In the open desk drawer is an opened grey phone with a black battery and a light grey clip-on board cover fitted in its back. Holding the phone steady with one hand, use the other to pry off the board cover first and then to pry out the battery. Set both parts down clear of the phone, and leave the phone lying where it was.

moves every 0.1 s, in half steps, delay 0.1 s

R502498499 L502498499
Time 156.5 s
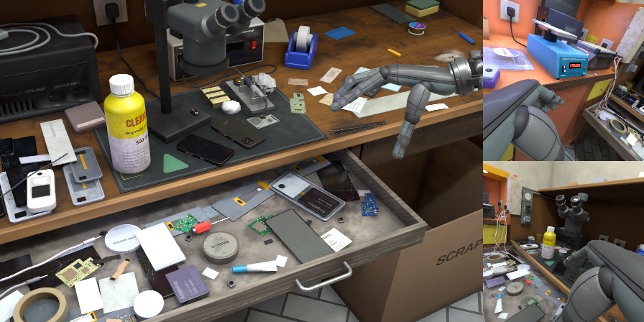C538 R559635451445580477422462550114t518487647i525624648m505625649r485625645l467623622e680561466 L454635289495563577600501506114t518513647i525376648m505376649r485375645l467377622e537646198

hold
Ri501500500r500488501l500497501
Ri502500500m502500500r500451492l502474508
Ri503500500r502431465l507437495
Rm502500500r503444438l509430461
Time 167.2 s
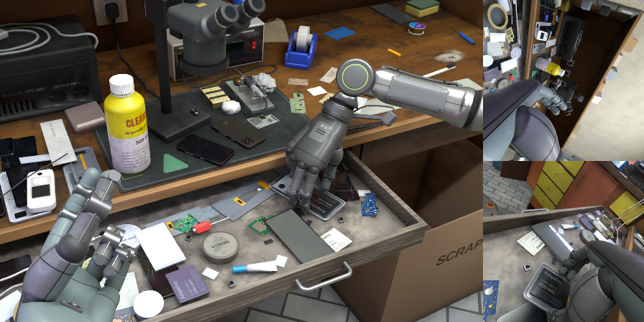C538 R541684462500600504431502428054t518522647i528592649m507595648r488550570l474548564e634633454 L467589352540438568531440427086t518496648i528392649m508392649r488452578l475453571e518651258

Rt502523496i500490499
Rt502524495
Rt502525494m499486497r499501499l500500499
hold
hold
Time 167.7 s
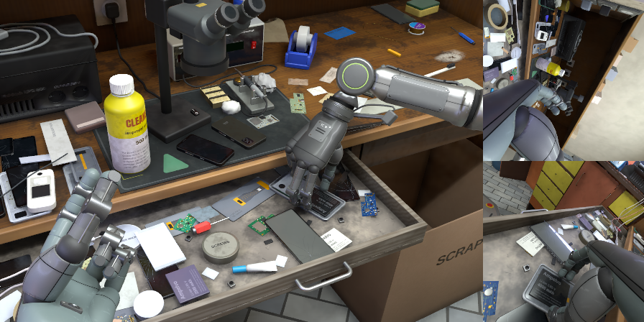C538 R541684462500600503431502428054t518521648i528591649m508595649r488551567l474549561e634633454 L467589352540439568531440427086t518496648i528392649m508392649r488452578l475453571e518651258

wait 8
R502502499
R502498499
R502494499
R502490499
R502486499
R502482496
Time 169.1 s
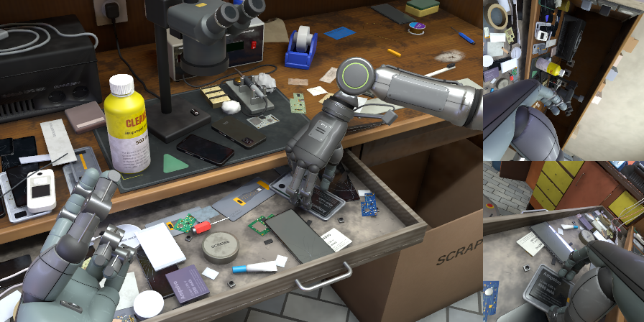C538 R541683462500600503431502428054t518522647i528591649m508595649r488551567l474549561e635633454 L467589352540439568531439427086t518496648i528392649m508392649r488452578l475453571e518651258

R502478493
R506478488 L502498496
R508478481
R511478474
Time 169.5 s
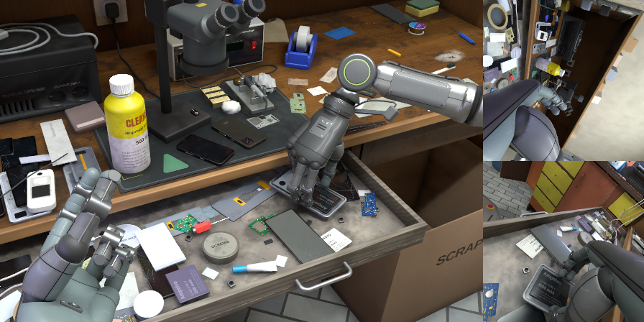C538 R541681462500600503431502428054t517522647i528591649m508595649r488551567l474549561e635631455 L467589352540439568531440427086t518496648i528392649m508392649r488452578l475453571e518651258

R514478469
R516478468
R514484475
R508488484
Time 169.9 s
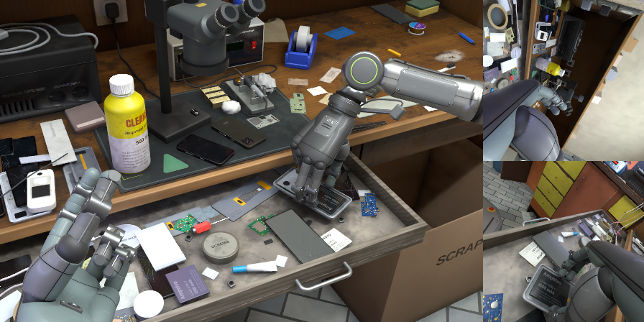C538 R543678458500600504431503428054t517522647i528591649m508595649r488551567l474549561e638631455 L467589352540439568531440427086t518496648i528392649m508392649r488452578l475453571e518651258

hold
hold
hold
R506472485
R514444472498498504500
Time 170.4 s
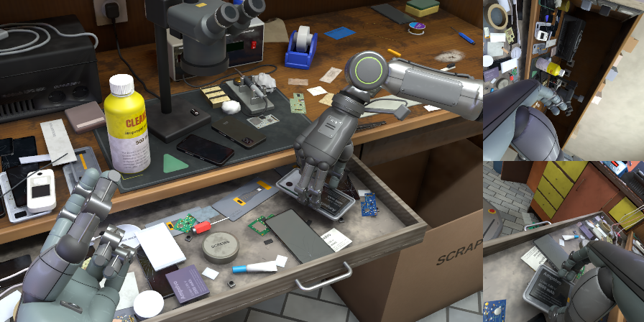C538 R544677456500600503431502428054t517522647i528591649m508595649r488551567l474549561e640630455 L467589352540439568531439427086t518496648i528392649m508392649r488452578l475453571e518651258

R518408461496494508500
R523386458490492513500
R522374459488488517500
R517372460484486519500
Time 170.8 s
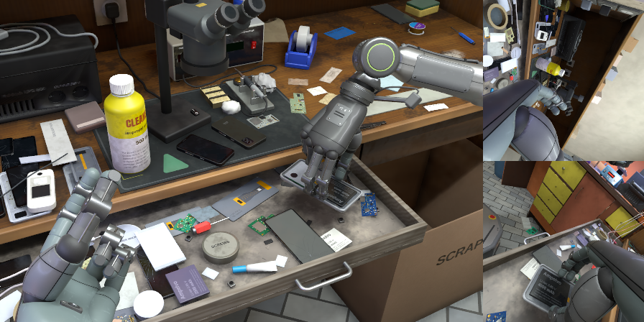C538 R546666451496600502433499426054t517522647i528591649m508595649r488551567l474549561e644623460 L467589352540439568531440427086t518496648i528392649m508392649r488452578l475453571e518651258

R505376456483484520500
R493382450481482522500
R474390442480482523500
R461398434481482524500
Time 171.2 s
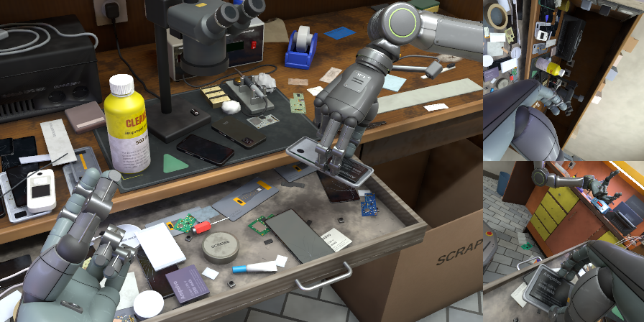C538 R547646444486599493440486422054t517522647i528591649m508595649r488551567l474549561e650607468 L467589352540439568531440427086t518496648i528392649m508392649r488452578l475453571e518651258

R446406428482480523500
R437412422482480523500
R432416419482478523500
R429416418484478522500
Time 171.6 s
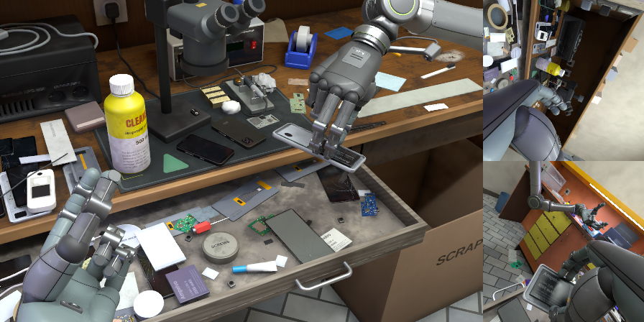C538 R539631433475595481451471418054t517522647i528591649m508595649r488551567l474549561e643606470 L467589352540439568531440427086t518496648i528392649m508392649r488452578l475453571e518651258

R429416418484478522500
R427416417485478524500
R427418417485478524500
R427418417485476524500
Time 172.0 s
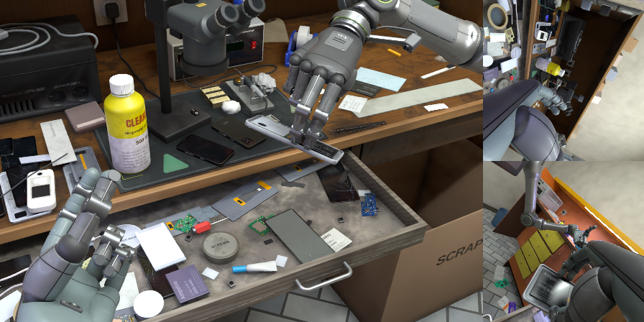C538 R527618420467589470465458416054t517522647i528591649m508595649r488551567l474549561e626615467 L467589352540438568531440427086t518496648i528392649m508392649r488452578l475453571e518651258

R427418417485476524500
R429418418485474524500
R427418417487474522500
R427416417487474522500
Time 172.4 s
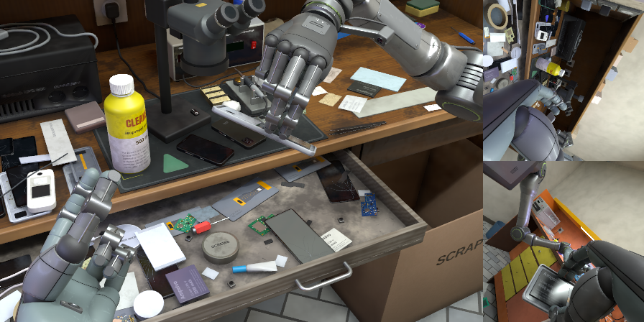C538 R515605407461582458483448416054t517522647i528591649m508595649r488551567l474549561e604622461 L467589352540438568531440427086t518496648i528392649m508392649r488452578l475453571e518651258

R427416417488474524500
R427416417488474524500
R427418417490474523500
R426420418490472523500
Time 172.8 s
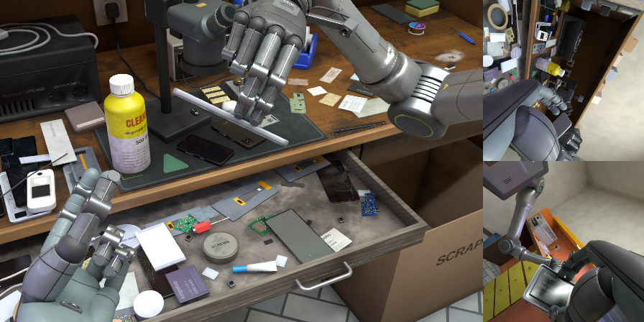C538 R501590392458572445504441419054t517522647i528591649m508595649r488551567l474549561e575623448 L467589352540438568531440427086t518496648i528392649m508392649r488452578l475453571e518651258

R426426415491474522500
R428436414490476520500
R431458412492478516500
R435478414494482515500
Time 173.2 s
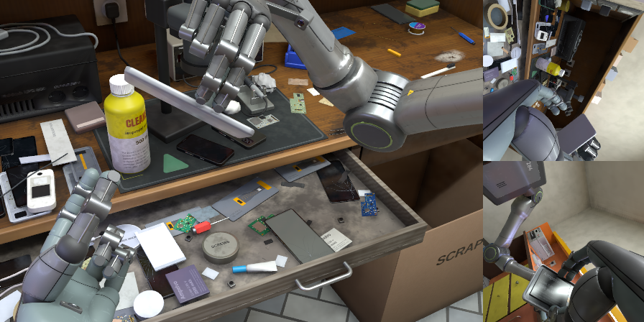C538 R491580380459565436520439424054t517522647i528591649m508595649r488551567l474549561e559620438 L467589352540438568531440427086t518496648i528392649m508392649r488452578l475453571e518651258

R443508418
R455528426
R473530450
R488518474
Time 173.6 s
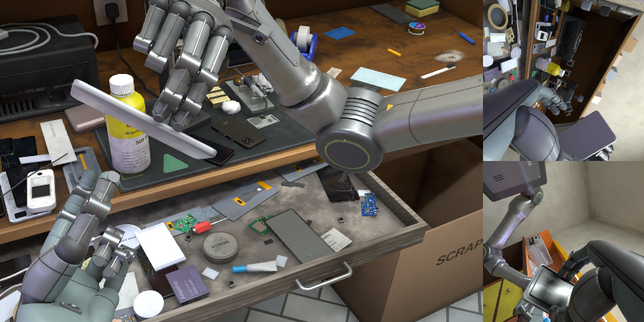C538 R481579367461561431530438428054t517522647i528591649m508595649r488551567l474549561e547621424 L467589352540438568531440427086t518496648i528392649m508392649r488452578l475453571e518651258

hold
hold
hold
hold
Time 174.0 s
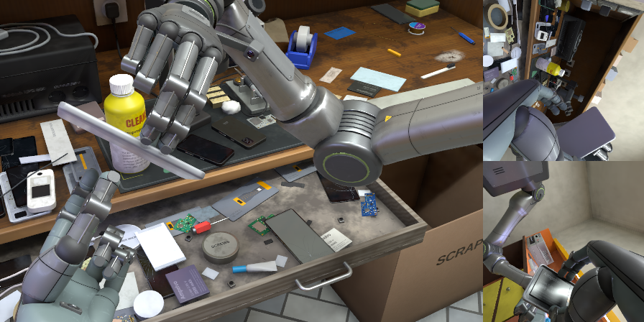C538 R479582363460561431530438428054t517522647i528591649m508595649r488551567l474549561e546623420 L467589352540438568531440427086t518496648i528392649m508392649r488452578l475453571e518651258

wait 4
L506492505
L508486511
L514480519
L515476524
